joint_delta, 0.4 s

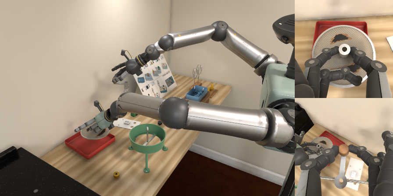R joints 123 12 -125 72 -31 2 -134, 821 0 318, 75 32 -58, 42 -91 4, 14, tips 0 -17 144, 23 77 145, 0 15 146, -23 78 145. L joints 102 24 -121 66 -31 -5 -150, 853 167 119, 71 -16 -69, -28 -96 -6, 16, tips 0 19 146, 23 -105 127, 0 -15 147, -23 22 98. Torso joints 645. Camera 250 918 771, 35 -81 -47, -92 -39 -1

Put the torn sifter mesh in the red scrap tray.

R501501500502500500500486t500523488i500500500m500465479r500500500 L433432491344536548479485t500495499i500499499m500509497r500500500
